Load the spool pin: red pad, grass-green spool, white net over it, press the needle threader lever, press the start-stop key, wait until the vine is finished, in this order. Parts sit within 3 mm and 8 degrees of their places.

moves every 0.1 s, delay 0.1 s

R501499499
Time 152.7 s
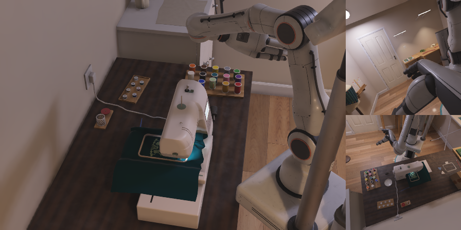C541 R593716611567545559570485431136t521485675i530648677m506649678r482650673l460647646e588656523

Ri499500500m500498500
Ri497500500m500473498r500485502l500497502
R501500500i494500500m501437479r501441491l502469509
Ri493500499m502423446r502417458l509424494
Rm503446440r503431425l510415454
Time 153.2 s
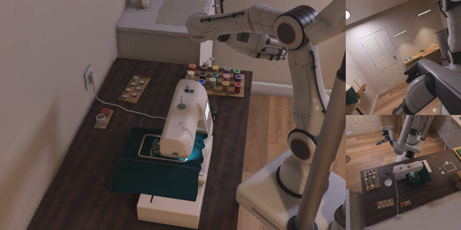C541 R593716611567545559570485431118t521484675i525648677m506599665r483606670l462625654e588656523

Rm502478458r502470435l506447436
Rm501496484r501495467l501487452
Rm500499491r501500492l500501479
Rm500500493r501500497
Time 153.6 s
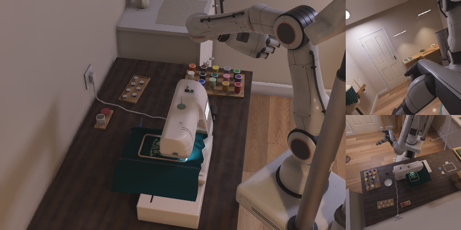C541 R593716611567545559570485430097t521484675i522643678m509562612r485557596l469555591e588656523

Rm500500495l501500497 B500497502
Rr500500499l501501498 B502491508
B504482517
B506472526
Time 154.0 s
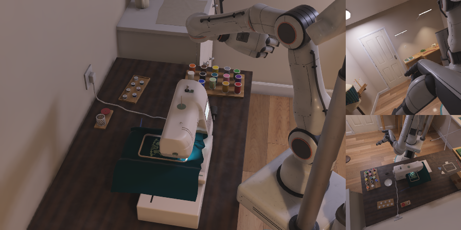C541 R592716613566545560572485432097t521484675i522643678m509562605r486557594l470555586e589656524

Rl500500499 B507463533
B509456540
B511449547
B513444552
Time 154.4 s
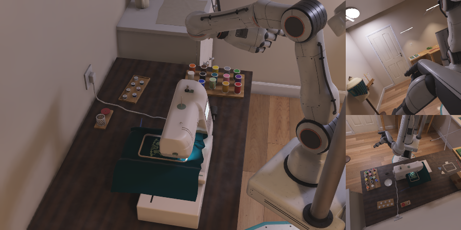C541 R590716623559545567578485440097t521484675i522643678m509562605r486557594l470556585e594656533

B514439557
B515436560
B516433563
B516432564
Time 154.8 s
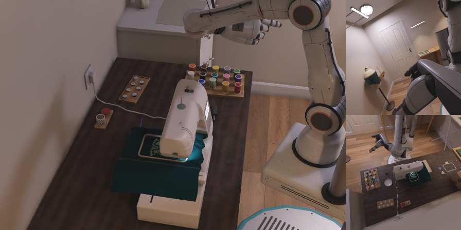C541 R582716638547545576588485454097t521484675i522643678m509562605r486557594l470556585e602656550

B516433563
B516434561
B515437559
B514440557
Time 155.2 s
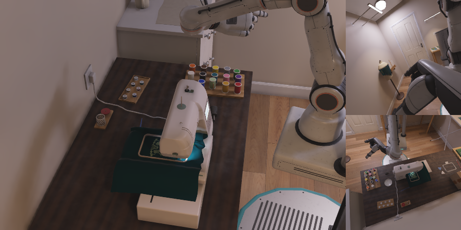C541 R571716654532545583595485471097t521484675i522643678m509562605r486557594l470556585e607656571

B512445552
B510452544
B509458539
B507466531
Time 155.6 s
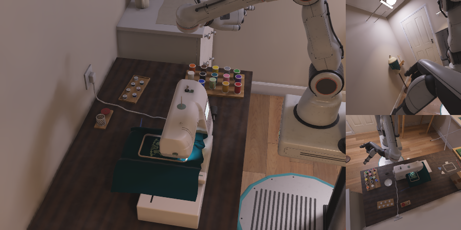C541 R561716663521545587598485484097t521484675i522643678m509562605r486557594l470556585e608656588

B505475523
B503484515
B501493507
hold
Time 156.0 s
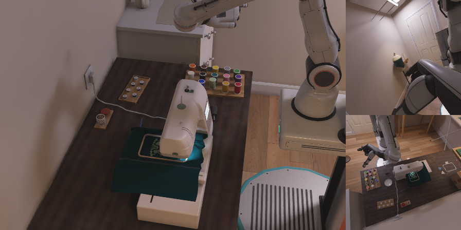C541 R555716668514545588599485492097t521484675i522643678m509562605r486557594l470556585e608656597

hold
hold
hold
R495502500499497499500t500502501i499500500
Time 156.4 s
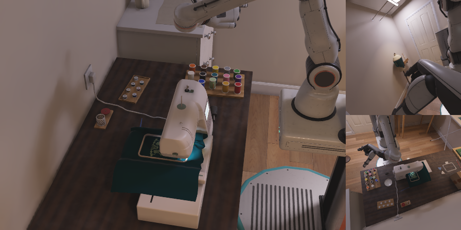C541 R555716668514545588599485492097t521484675i522643678m509562605r486557594l470556585e608656597

R489506499497494498500t500507501i500494500
R481510499495490497500t500511501i500490500
R474513499494486496500t500514501i500489500
R471515498493484496500i500490500
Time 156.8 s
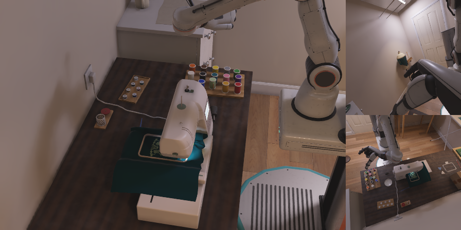C541 R548720668506549587598481504085t521492676i522634678m509562605r486557594l470556585e607657596

R470517498492483496500i500489500
R469517498492482496500t500503498i500490499
R469518498492482497500t500508500i500490500
R469519498492482497500t500511500i500488500
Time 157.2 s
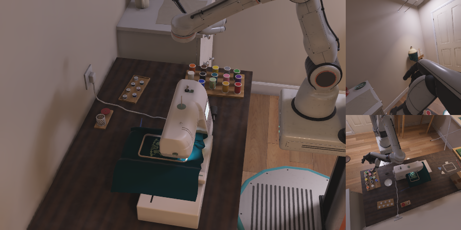C541 R534727666489558581593477529068t522502677i522621678m509562605r486557594l470556585e605657595

R469518498492482497500t500511500i500488500
R469518498492481497500t500510500i500488500
R469519498492481497500t500510500i500495500
R470519498492482498500t500510500i500496500
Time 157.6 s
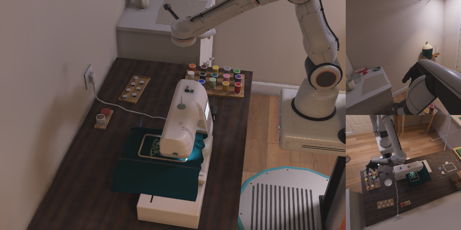C541 R519737665473567569581476554047t522516677i522606678m509562605r486557594l470556585e604658594

R469519497492482498500t500510500
R470519497492482498500t500502500i500496500
R469520497492481497500t500514498i501482497m500500497r500501497l501500498
R470520498493481498500t500504500i500499500m500500501r499500500l501500500
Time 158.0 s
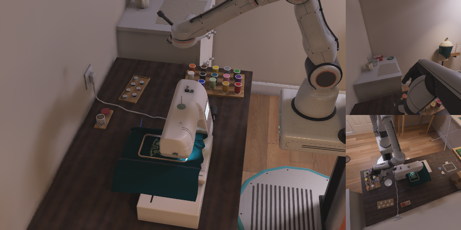C541 R504746663460575553563480575036t522525677i522602678m509562605r486557594l470556585e603658595

R470519498493481498500t500511499i500494499m500500499r500500499l500500499
R471520497493481498500t500497500i499509501m500500502r500500501l500500501
R471520496493482499500t500497500r500500501
R472520497493482499500
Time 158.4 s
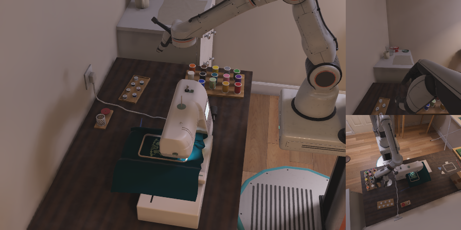C541 R490756660452581533540486591027t522533676i522599678m509562605r486557593l470556584e601659596

R472520497493481499500
R472521496493481499500
R473520496494481500500
R474521496495482501500
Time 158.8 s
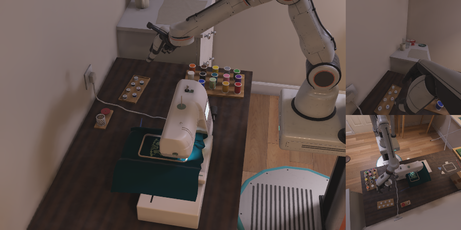C541 R477765657448584512514495599031t522530676i522603678m509562606r486557594l470556585e597661600

R474521495494482501500
R475522495494481501500
R475522495495481502500
R476523495496481503500
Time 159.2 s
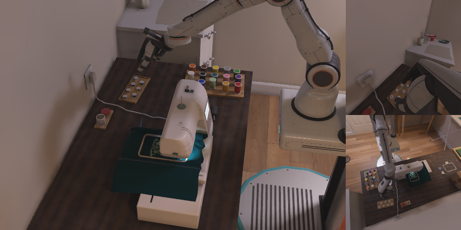C541 R465775654447584491487503599031t522530676i522603678m509562606r486557594l470556585e592665604

R477523494496481503500
R479523494496482504500
R479524494496482505500
R480525492497482505500
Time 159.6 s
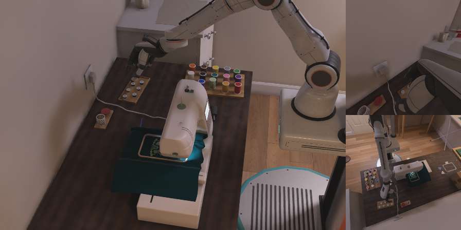C541 R455786650449581472460507591031t522530676i522603678m509562606r486557594l470556585e585672611

R479523493497482506500
R481522493498482508500
R483523493498483509500
R485521493499485508500
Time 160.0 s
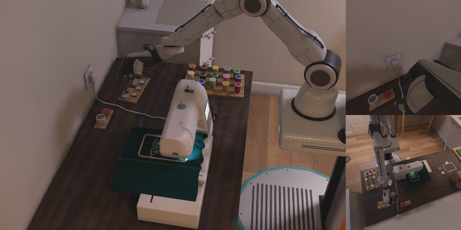C541 R447798645453576455436506577031t522530676i522603678m509562606r486557594l470556585e576683619

R489518494499488507500
R493513495499492506500
R496508497499495504500
R499502499
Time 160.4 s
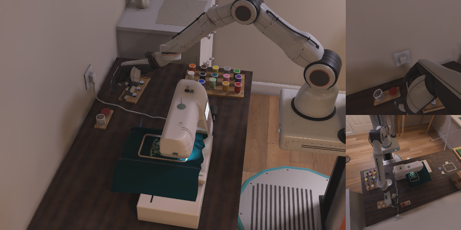C541 R442805641455571447424501565031t522530676i522603678m509562606r486557594l470556585e570694624

R501500500500500501500
hold
hold
hold
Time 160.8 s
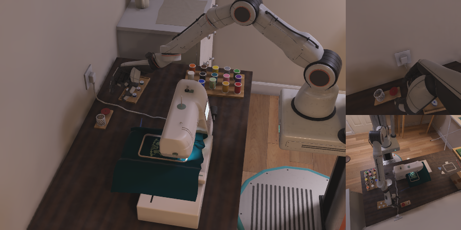C541 R442805641455571446424500565031t522530676i522603678m509562606r486557594l470556585e570695625

hold
hold
R501498499
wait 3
R496502496501499500500
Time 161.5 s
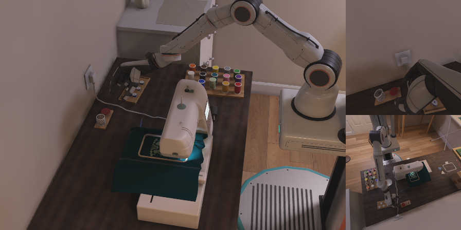C541 R442805641455571446424500565031t522530676i522603678m509562606r486557594l470556585e570695625

R489507493501497499500
R481513488502496498500
R475516486504495498500
R474516484504495498500
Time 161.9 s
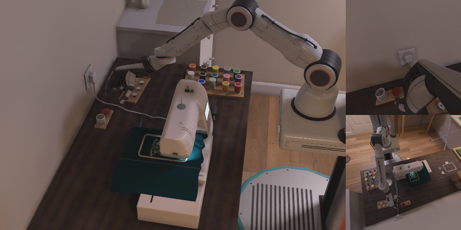C541 R436810637459573446421500561031t522530676i522603678m509562606r486557594l470556585e567700624

R478516487504495498500
R486515491
R492514495501500500500
R497511499
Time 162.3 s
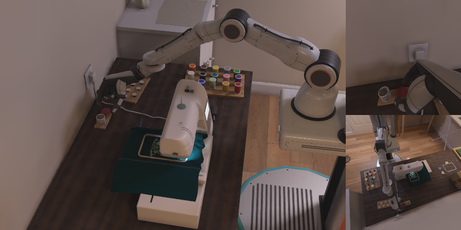C541 R429817632465577446417500555031t522530676i522603678m509562606r486557594l470556585e561711622

R500508500
R501503500
hold
hold
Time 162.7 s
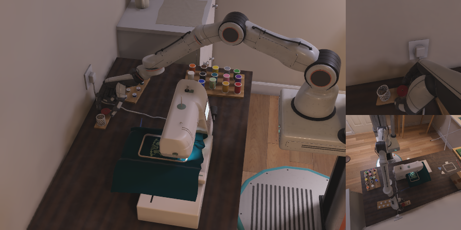C541 R428820632464576447417500556031t522530676i522603678m509562606r486557594l470556585e560714622

Rt500503500i500498500
Rt500505500i500496500
hold
Rt500504500i500496500
Rt500503500i500496500
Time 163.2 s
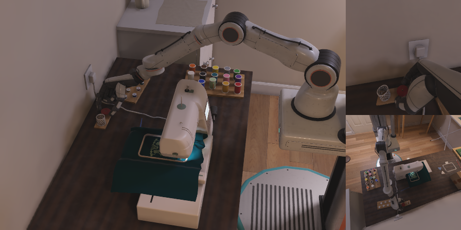C541 R428820632464576447417500556026t522534676i522600678m509562605r486557594l470556585e560714622

Rt499503500i499496500
Rt499503500i499496500
Rt500503500i500496500
Rt500503500i500495500
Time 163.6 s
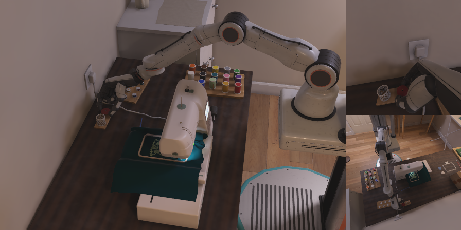C541 R428820632464576447417500556020t521537676i521596678m509562605r486557594l470556585e560714622

Rt501500500i500498500
Rt500504499i500495499m500500498r500500498l501500499
Rt501508498i501492498m500499495r500500496l501500496
Rr500500496
Rt500509498i501491498m500500495r500500496l501501496
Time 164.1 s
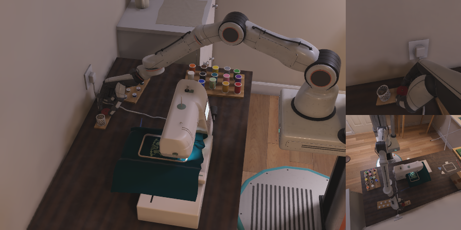C541 R428820632464576447417500556018t522539676i522594678m509561603r486557592l470556583e560714622

Rm500500495r500500496l501501496
Rr500501496
Rm500500496r500501496l500501497
R501498500m500500496r500501496l500501497
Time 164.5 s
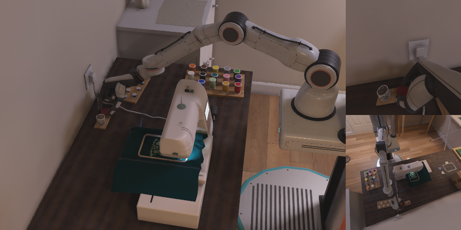C541 R428820632464576447417500556017t521539676i522593678m509561596r486557586l470557578e560714622

R501491500
R502484499m500501496r500501496l500501497
R510481496499498499500t501510498i501491498
R520485492498496497500t501506499i500494499r499502498l500501498
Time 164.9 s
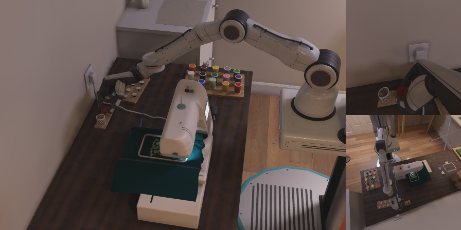C541 R428816632464576447417500556017t521539676i522593678m509562591r486558582l469558574e561711622

R532490487497493497500t501507499i501493498m500502498r499502499l500501499
R542493482496491497500t501508499i501492498r499502499
R545492479495490497500t501510498i501491498r500502499
R543486476496489497500
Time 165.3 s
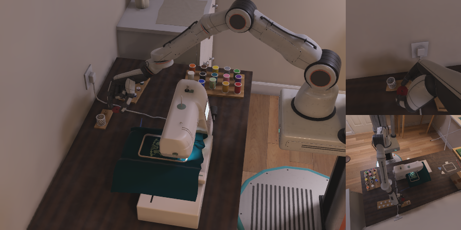C541 R443812626472575440412506548018t521539677i522593678m509564589r486560580l469559573e565701622

R537477475497488498500i501490498
R529466475498487500500t501510498
R519457477500486501500
R513453477501486501500
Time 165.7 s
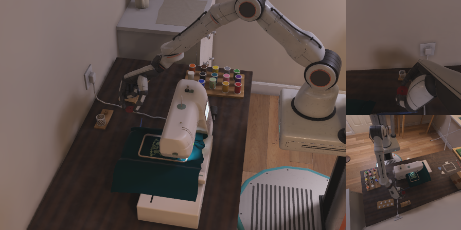C541 R458801615483574435406507533018t521540676i521593678m509564589r486561580l469559572e573688620

R515455476501487501500
R522458474501487501500
R526462473500487501500
R528463472499487501500
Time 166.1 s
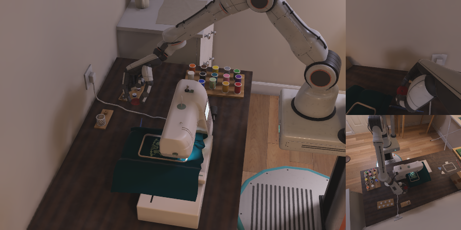C541 R466783605493575435401504516018t521540677i521593678m509564589r486561580l469559572e581677616

R528464472499488501500
R527461473499488501500
R526461474500488501500
R525461474500488501500
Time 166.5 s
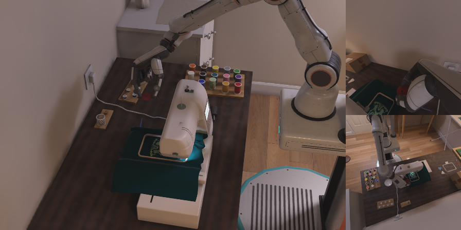C541 R478767593501575434400502500018t521540677i521593678m509564589r486561580l469559572e591667610

R526460472500488501500
R527462474500488500500
R525467476500490500500
R521474480500491500500
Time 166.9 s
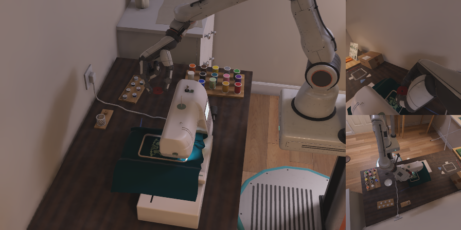C541 R489751582510577437401500484018t521540677i521593678m509564589r486561580l469559572e602660605

R516482485500493500500
R510489492499496500500
R506494496499498500500
Rt500508498i501492498
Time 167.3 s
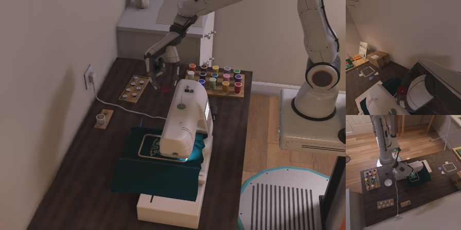C541 R495745577515577438403500477018t521540677i521593678m509564589r486561580l469559572e607657602

Rt500505499i500495499m500500501
Rt500504499i500496499m500499503r500499502l501499502
Ri501496499m500499504r500499503l501499503
Rm500499504r500499503l501499503
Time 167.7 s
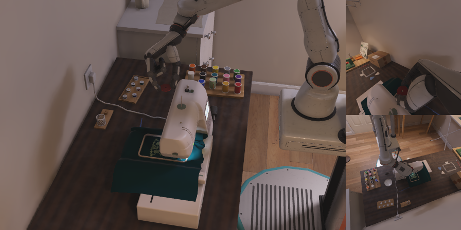C541 R495745577515577438403500476018t521539677i521594678m509563591r486560581l469559573e608657602

Rl501499502
hold
hold
hold
Rm500500501r500500501
R501499501
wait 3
R509500498
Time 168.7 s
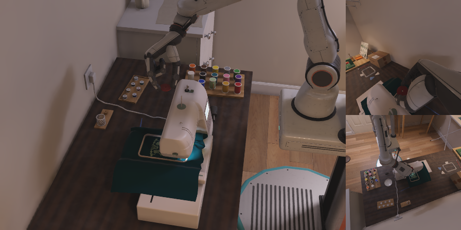C541 R495745577515577438403500476018t521539676i522594678m509562594r486560584l470558576e607657602

R518502495500500499500
R528504492501500499500
R533505491501500498500
R527507493
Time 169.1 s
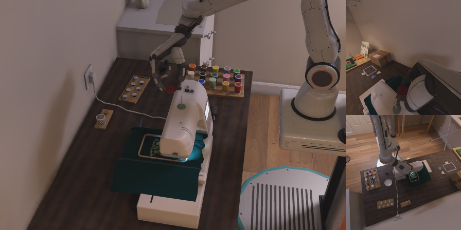C541 R502746575516577438403501476018t521539676i522594678m509562594r486560584l470558576e613655600

R517508496t501506499i500494499
R508509498t501507499i500493499m500501499r499500499l500500499
R503508499t501505499i500495499
R501508500m499500500
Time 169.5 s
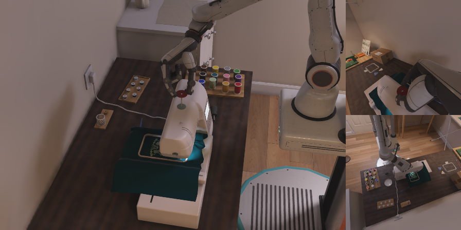C541 R510749573516577438403502477017t521540677i521594678m509562594r486560584l470558576e618653598

R500506500m500500501l501500501
Rr500500501
hold
hold
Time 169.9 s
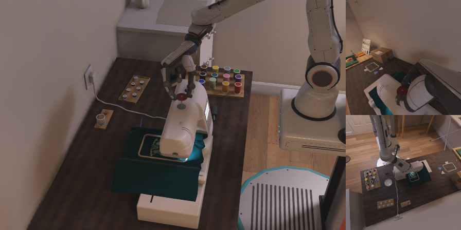C541 R510752573517577438403502476018t521539677i521594678m509563594r485559584l469558576e616654599

R501504501
R501510501
R501515500
R501515500
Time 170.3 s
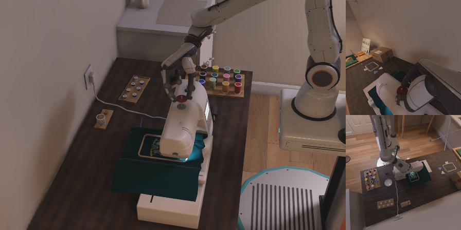C541 R510755573517577438403503476018t521539677i521594678m510563594r486559584l470558576e615654599

R501513500
R501511500t500503499i501496499m500500501
R501506500t500501500i500499500
R502502500t500499500i500501500m500500499l500500501
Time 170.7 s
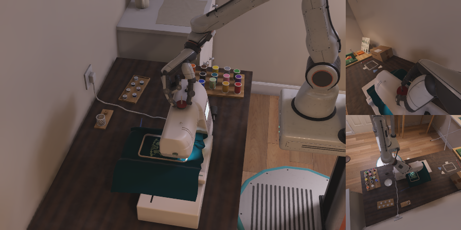C541 R510761573517577438403503476018t521539676i521594678m510563594r486559584l470558576e612655600

R502500501t500499500i500501500m500500499l500500501
Rt500498500i500502500l500500499
Rt500498500i500503500l501500499
Rt500495500i500506500m500500502r500499501l501500501
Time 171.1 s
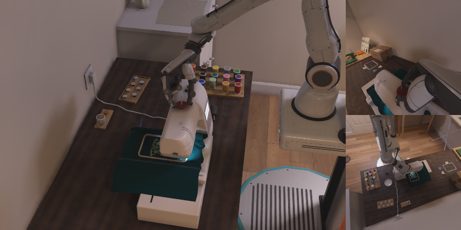C541 R510761573517577438403502476021t521537677i521596678m510563593r486559584l469558576e612655600

Rt500493500i500507500m500498505r500498504l500500502
Rm499500508r500498507l500500504
Rm499500508r500499507l500500504
Rm499501506r500500503
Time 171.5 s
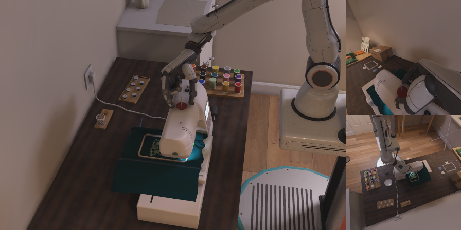C541 R510761573517577438403502476031t521530677i521603678m509562600r486557590l469557580e612655600

R501496500r500500502l501500502
R500487501m500500502r500500502
R500480506499503501500l501499502
R499478517497509503500
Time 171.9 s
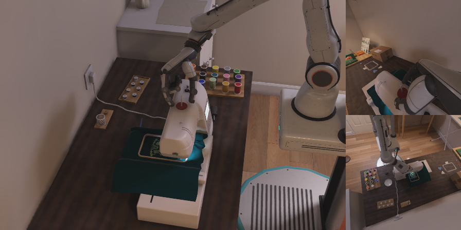C541 R510758573517577438403502477032t521530677i522604678m509562605r486557593l469557582e613655600

R499480526495514505500t501505500i500494500l501498502
R498484531494516506500
R498489531494516506500t500505500i499494500
R497492532494517506500i500496499r500500499
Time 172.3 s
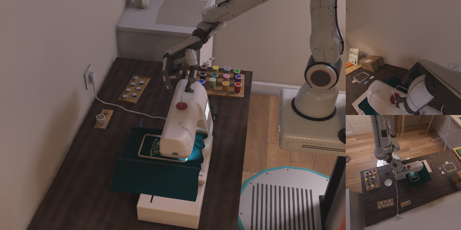C541 R508750584498572431400494497025t522534677i522599679m509562605r486557594l470555585e621653600

R497494533494518506500t500499500i500498499
R498497533495518506500t500501500
R498500533495518505500
R498502533495518504500t500501500
